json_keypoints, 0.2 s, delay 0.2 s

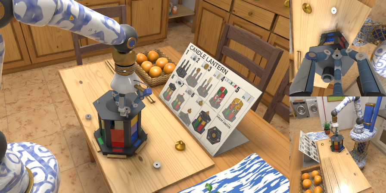R 451 -109 222, 0 0 -100, -84 55 0, 18, tips 0 -19 146, 14 8 145, -14 8 145. Base. Camera -13 -537 763, 63 48 -61, 62 -78 3
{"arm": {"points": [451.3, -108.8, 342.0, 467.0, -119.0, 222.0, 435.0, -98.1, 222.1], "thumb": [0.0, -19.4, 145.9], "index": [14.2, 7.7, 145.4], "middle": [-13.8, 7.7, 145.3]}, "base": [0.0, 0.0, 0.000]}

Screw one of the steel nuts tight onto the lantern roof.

{"arm": {"points": [450.7, -111.9, 332.7, 460.1, -118.1, 212.6, 440.7, -105.5, 212.7], "thumb": [0.0, -2.7, 137.8], "index": [-2.9, -5.0, 133.5], "middle": [3.3, -4.2, 134.3]}}
